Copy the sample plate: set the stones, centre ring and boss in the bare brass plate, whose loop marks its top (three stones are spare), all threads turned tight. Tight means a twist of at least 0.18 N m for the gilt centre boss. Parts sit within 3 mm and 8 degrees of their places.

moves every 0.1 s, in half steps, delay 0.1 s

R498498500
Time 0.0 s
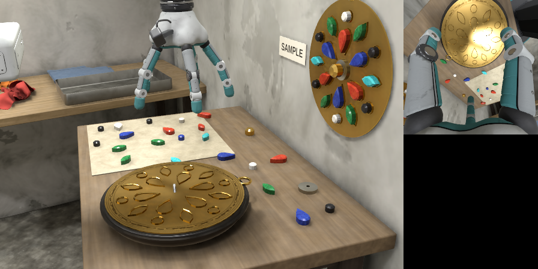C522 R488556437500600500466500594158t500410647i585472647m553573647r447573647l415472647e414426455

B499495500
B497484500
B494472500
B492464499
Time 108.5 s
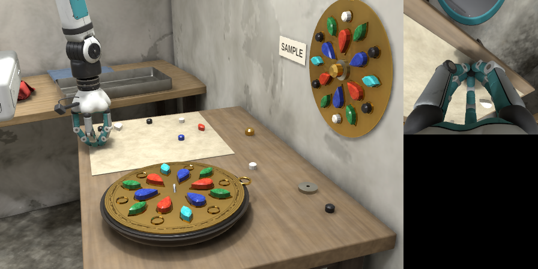C522 R422613517500600500502500600016t500484647i516495647m510513647r491513647l486495648e407452494

R537456467500498500500
R559458445500496500500
R576464428500496500500l507502496
R580470416
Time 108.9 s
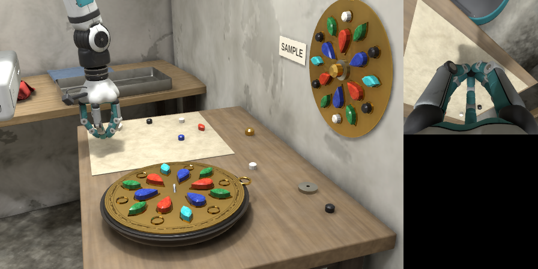C522 R430605511500600500500500600014t500486647i515495647m509513647r491513647l486495647e408446484

R578476408500496500500
R572482400
R566486395498496498500
R556490391498496498500
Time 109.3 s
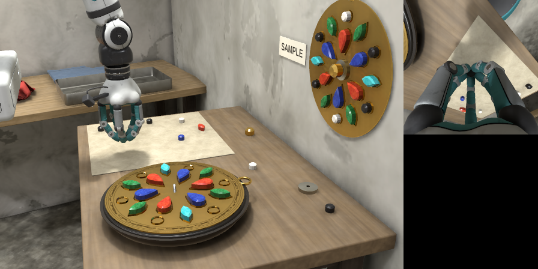C522 R449599488499600501498499600014t500486647i515495647m509513647r491513647l486495647e414443469

R551492387498496498500
R543498385498496498500
R534504391498496500500
R524510409496496500500
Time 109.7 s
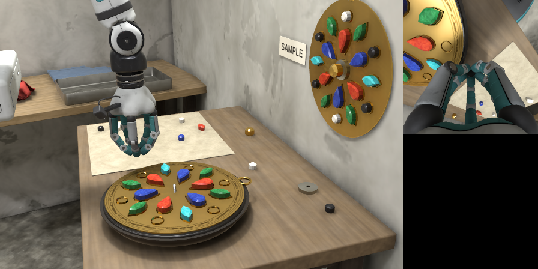C522 R460598464500600501495499600014t500486647i515495647m509513647r491513647l486495647e419442456

R516514428496496498500
R507516456
R502514478
hold
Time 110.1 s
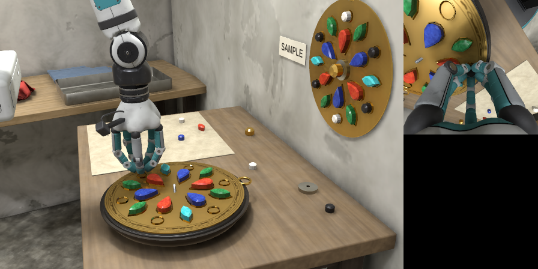C522 R464601451500600500492500600014t500486647i515495647m509513647r491513647l486495647e424444449

R498502498
hold
hold
R498498498500508500500
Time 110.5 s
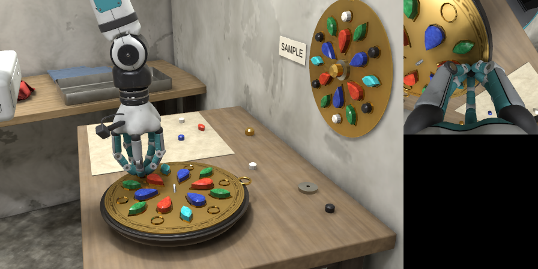C522 R464602450500600500492500600014t500486647i515495647m509513647r491513647l486495647e425445448

R498500496500516500500
R498502498500512500500
R498502498t500504499i494502497m497494497r504495497l505502498
R500502498t500501499i498501499m499498499r501498499l502501499
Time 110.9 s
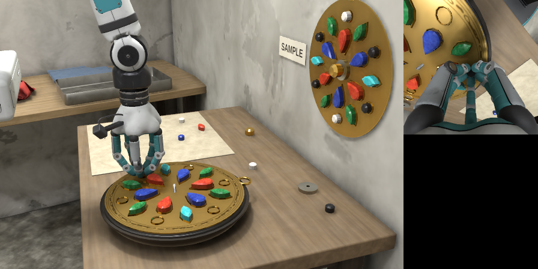C522 R463602450500600499500501600014t500485647i515495647m509513647r491513647l486495647e425445448

R500502498t500499500i501500500m500501500r500501500l499500500
Rm500501500
Rt500499500i501500500m500501500r499501500
Rt500499500m501501500l499499500
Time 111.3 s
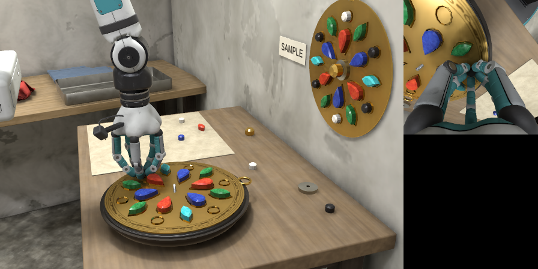C522 R464603450500600499500501600017t500484647i516495647m510514648r491514647l484495647e426446448

Rt500497500i503499500m502502500r498502500l497499500
Rt500494499i505498499m503504499r497504499l494498499
Rm503503499
Rt500497500i502499500
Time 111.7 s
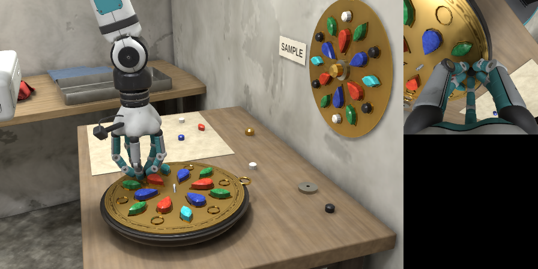C522 R464603450500600499500501600024t500480646i519494646m512517647r489516647l482494646e426446448

R498494500r499501500
R498482500l497498501
R498472510l499499501
R495468534l500500501
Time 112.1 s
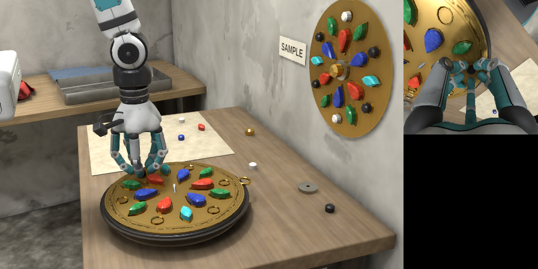C522 R464600450500600499500501600028t500478647i521493647m513518647r487518646l478493646e424445448

R493470566502498500500
R490480596502496500500
R489490614500494500500
R489496622500494500500
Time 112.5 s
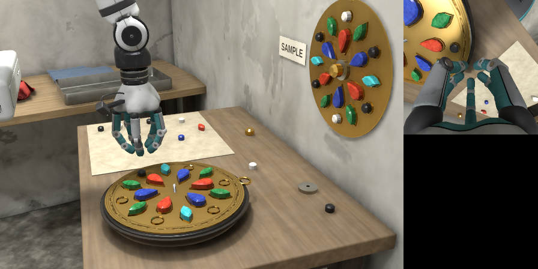C522 R462595467500600500498500600028t500478647i521493647m513518647r487518646l479493647e418441455

R489500622502496500500
R489504622502496500500
R489506622502494500500
R489508622502494500500
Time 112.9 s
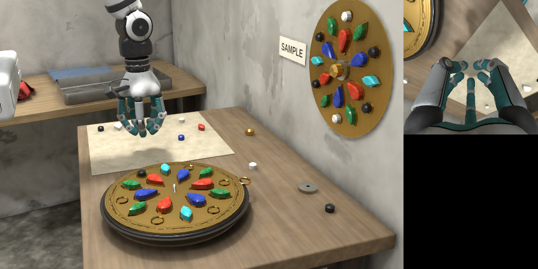C522 R460596495501600499494501600028t500478647i521493647m513518647r487518646l479493647e417443468

R489510622504496500500
R489512620504496502500
R489514620502494502500
R489516620502494500500
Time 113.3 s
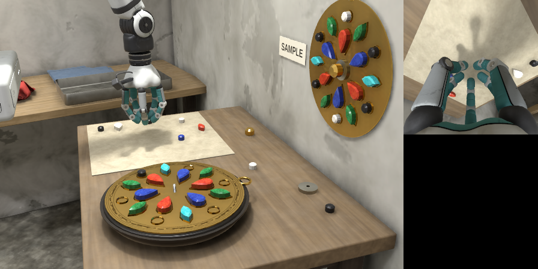C522 R457598522500600499490501600028t500478647i521493647m513518647r487518646l479493647e417449482

R491518618502496500500
R491522614502496500500
R492524600502494500500
R492524578
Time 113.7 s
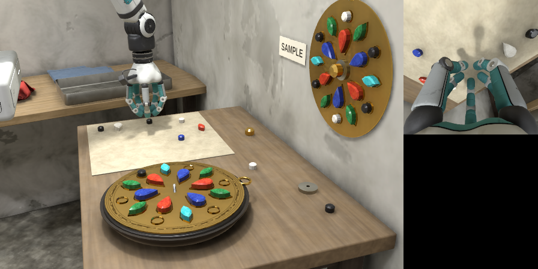C522 R455602546500600499487501599028t500478647i521493647m513518647r487518646l479493647e417459497

R495520554502498500500
R497516530502498500500
R498512512
hold
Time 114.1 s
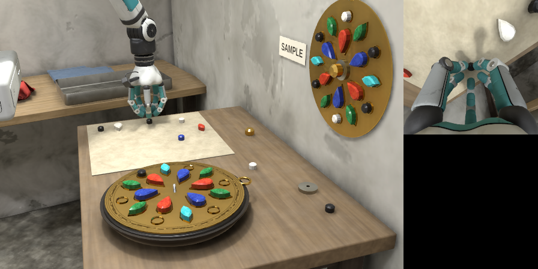C522 R454607559500600499484501599028t500478647i521493647m513518647r487518646l479493647e417467505

hold
hold
R500512498502502500500
R500524498502504500500
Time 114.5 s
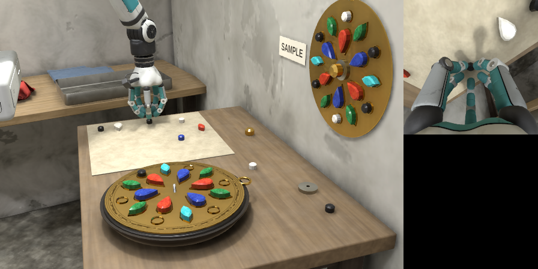C522 R454609560500600500484500599028t500478647i521493647m513518647r487518646l479493647e417467505

R498524496500504500500
R498516496t500502500i498500500m499499500r501499500l502501500
R498508498t500505500i495501500m497496500r502496500l505502500
R500502498t500505500l505502500
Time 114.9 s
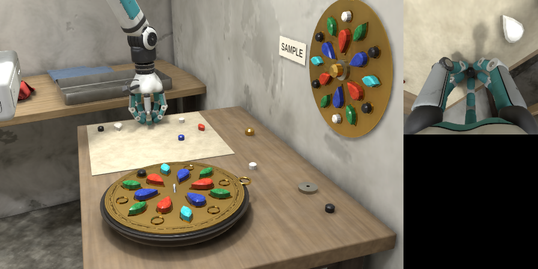C522 R454614559500600500487500599027t500479647i520493647m513518647r488517646l479493647e418470507

Rt500505500i495502500m497496500r503496500l506502500
Rt500505500i495502500m497496500r503496500l506502500
Rt500505500i495502500m497496500r503496500l506502499
Rt500500499i499500500m499499500r500500499l507502499
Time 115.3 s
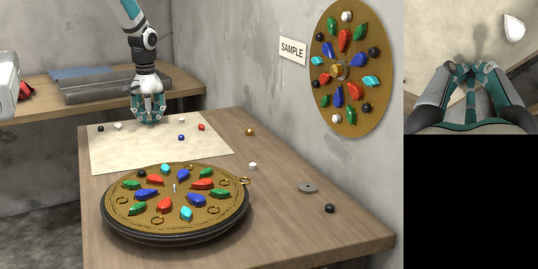C522 R454614559500600500487500599017t500485647i515495647m510514647r490514647l484495648e418471507

R496500498t500503499i496501498m498497498r502497498l505501498
R496490498t500506496i491503495m495493495r505493495l509503495
R498478494t500507497
R507464476
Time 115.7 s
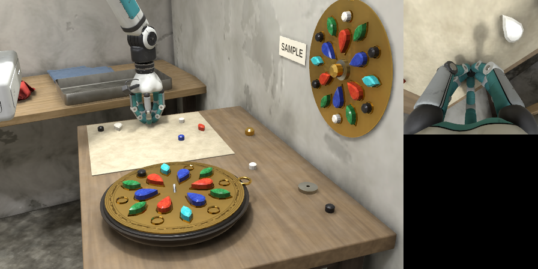C522 R454612560500600500487500599015t500486647i514495647m510513647r490513647l486496648e418470507

R515458450500498500500
R526460423500496500500
R532466399500496500500
R535472387500496500500
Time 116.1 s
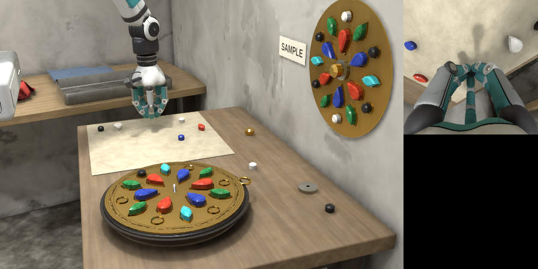C522 R458604547500600500485500599015t500486647i514496647m510513647r491513646l486496648e418462499

R537478385500494500500
R537482387498494500500
R537484385498496500500
R537488385498496500500
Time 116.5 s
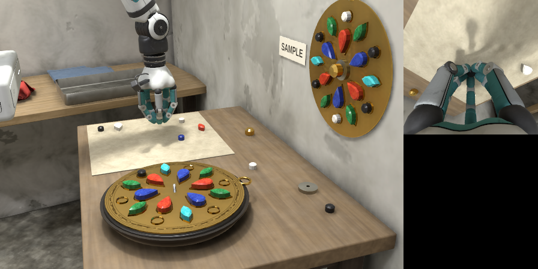C522 R467600521500600500481500598015t500486647i514496647m510513647r491513646l486496648e422454485

R537490385498496500500
R537490385498494498500
R539492383
R539496385500496500500r505494497
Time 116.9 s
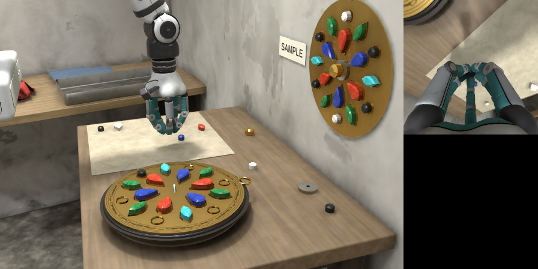C522 R476598496500600500477500597015t500486647i514496647m510513647r491513646l486496648e425450472

R537498385500494500500
R537502387498494500500
R534504395
R528510413498496500500
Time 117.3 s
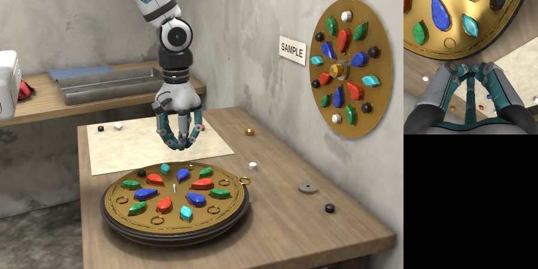C522 R484598471500600501474499596015t500486647i514496647m510513647r491513647l486496648e430450459

R522512432
R513514458498498498500
R506512480
R502506492
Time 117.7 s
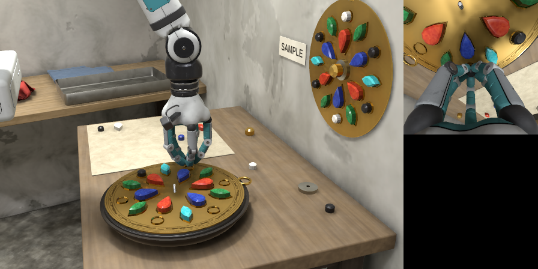C522 R489601458500600500472500596015t500486647i514496647m510513647r491513647l486496648e434452452

hold
hold
hold
hold
R498500498500496500500
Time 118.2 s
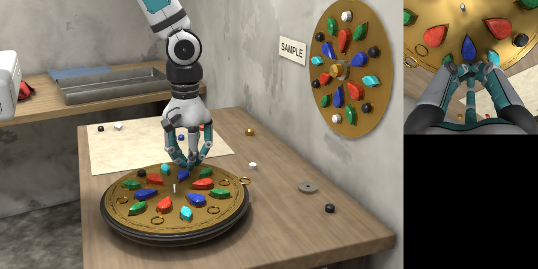C522 R489602458500600500472500596015t500486647i514496647m510513647r491513647l486496648e435453452

R498502498500492500500
R498504498
R498506498t500504498i493502496m496495497r504496497l506501496
R498504498t500501499i498501499m499498499r501499499l502500499
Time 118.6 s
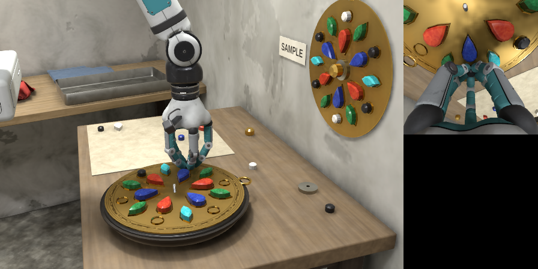C522 R489602458500600500468500595015t500486647i514496647m510513647r491513647l486496648e435453452

R500502498t500499500i501500500m500501500r500501500l499500500
hold
Rt500499500i501500500m501501500r500501500l499500500
Rt500499500r499501500
Rt500497500i503499500m502502500r498502500l497499500
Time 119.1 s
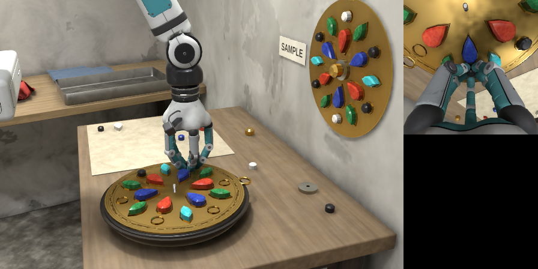C522 R489603458500600500468500595018t500484647i516495648m511515647r490514647l484495648e436454452

Rt500494499i506498499m503505499r496505499l494498499
Ri505498499m502504499r497504499
Rt500497500m501502500r499502500
R498494500l499499500
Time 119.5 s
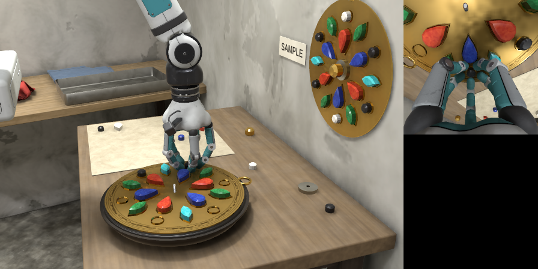C522 R489603458500600500468500595028t500478646i520494647m513518646r487518646l479494647e436454452

R498482500
R498472508
R495468530
R493470560
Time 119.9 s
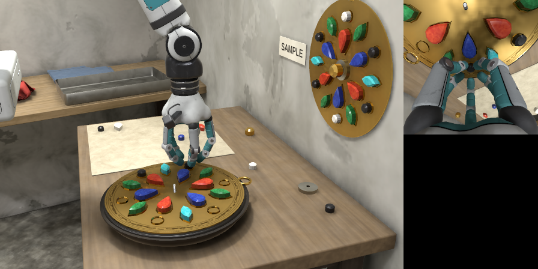C522 R489599459500600500468500595028t500478647i521493647m513518647r487518647l479493647e434452452

R490478590500502500500
R490486608
R489494612
R489500612502502500500
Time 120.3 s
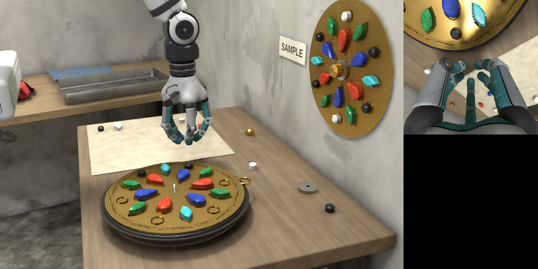C522 R487595480500600499469501595028t500478647i521493647m513518647r487518647l479493647e430450461

R489504612
R489504614
R489506614
R489510612502502500500
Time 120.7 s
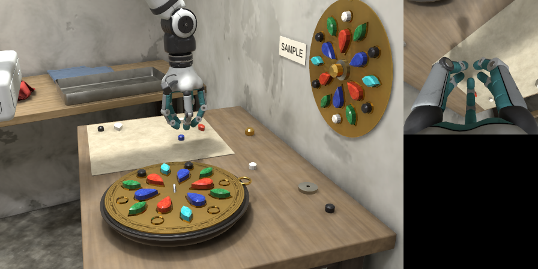C522 R485596506500600499470501595028t500478647i521493647m513518647r487518647l479493647e429453473

R490512610
R490512610502502500500
R489514612
R490518610
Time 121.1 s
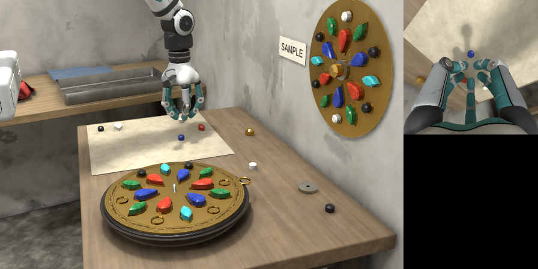C522 R482599532500600499472501596028t500478647i521493647m513518647r487518647l479493647e429460486

R490520604502502500500
R492520592
R492522572
R495522550
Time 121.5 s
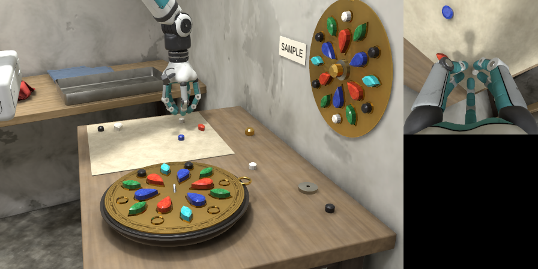C522 R480604554500600499473501596028t500478647i521493647m513518647r487518647l479493647e428471499

R497516526
R498510510
hold
hold
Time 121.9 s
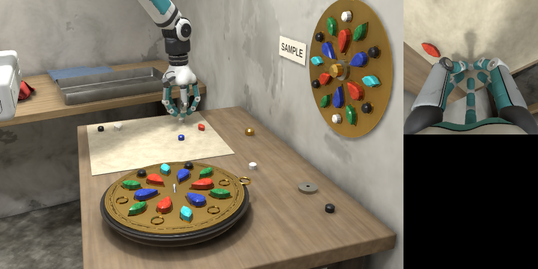C522 R479608560500600500473500596028t500478647i521493647m513518647r487518647l479493647e429476503

hold
R500512496
R500524496
R498524496
R498516498t500502500i498501500m499498500r501498500l502501500
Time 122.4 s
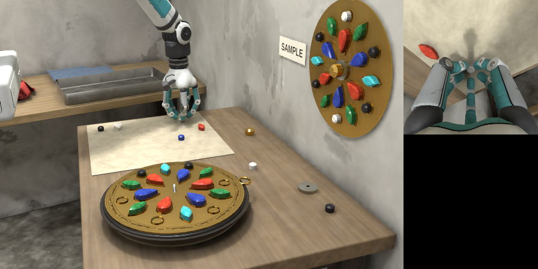C522 R479611560500600500473500596028t500478647i521493647m513518647r487518647l479493647e429478504

R498510498t500505500i495502500m497495500r503496500l505502500
Rt500505500r503496500l505502500
Rt500505500i495502500m496495500r503495500l506502500
R500500496t500505500i495501500m496495500r503495500l506502500
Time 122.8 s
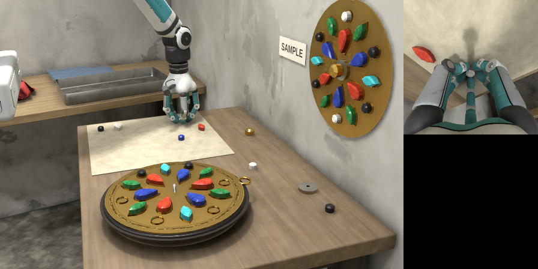C522 R479614560500600500473500596023t500481647i519494647m512516647r489516647l482494647e430480505

Rt500505500i495501500m496495500r503495500l506502500
Rt500502499i498501499m497497498r502498498l503501498
R500500496t500505497i493502496m495493495r505494495l508502495
R500490496t500506496i492503495m494492494r505493494l509503494
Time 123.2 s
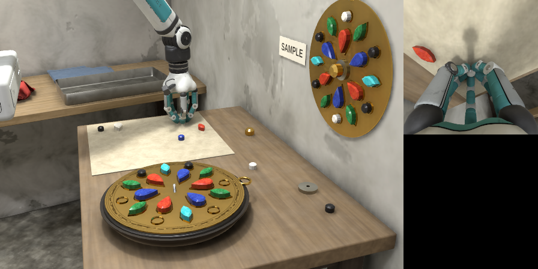C522 R479613560500600500473500596016t500485648i515495648m510513649r491513648l485495648e430480505

R500476494500502500500r504493496
R501462472t500505497l508502496
R503458444500502500500
R506460412500504500500
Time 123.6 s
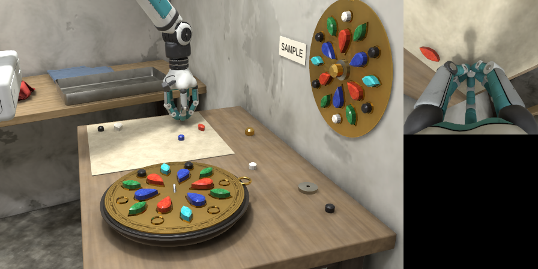C522 R480609557500600500473500596014t500485647i515495647m509513647r491512647l486496647e429476502

R504466390500504500500
R503472378500504500500
R501476376498504500500
R497478376498506500500
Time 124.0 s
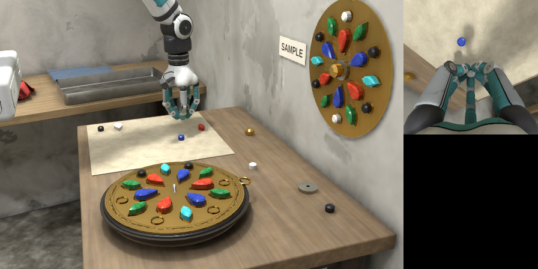C522 R481602535500600501476499597014t500485647i515495647m509512647r491512647l486495647e429463490

R493480376
R489482374498504500500
R487484374498506500500
R483486376500506500500
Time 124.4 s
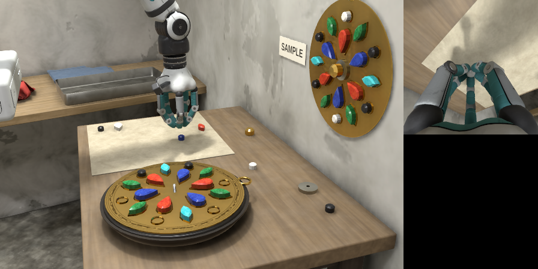C522 R480598507500600500480500598014t500485647i515495647m509512647r491512647l486495647e428453476

R479488377500504502500
R475490377498504502500m496493495l507503495
R473492377498504500500
R467494377498504500500
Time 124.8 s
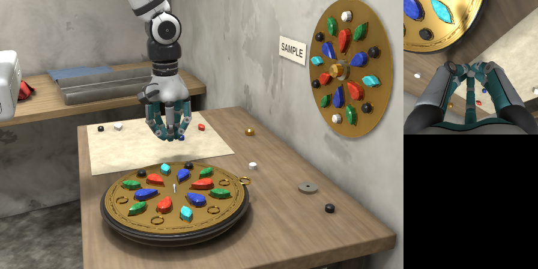C522 R476596480500600501484499599014t500485647i515495647m509512647r491512647l486495647e425447462

R465496377498506500500
R461500379498506500500
R459502381498504500500
R457506387498504500500
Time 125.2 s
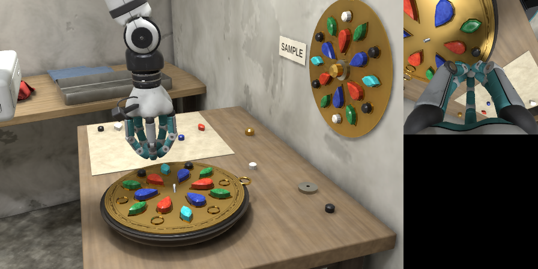C522 R469595452500600501488499599014t500485647i514495647m509513647r491512647l486495646e421442449

R454512395498504500500
R462520413498504500500
R471524435498504500500
R483522464
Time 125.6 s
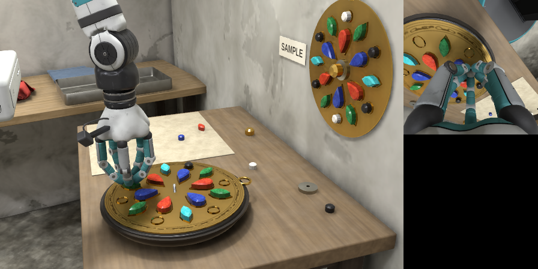C522 R460598430500600501491499600014t500485647i514495647m509513647r491512647l486495646e419442437

R492516484
R496510494
R498502498498502500500
hold
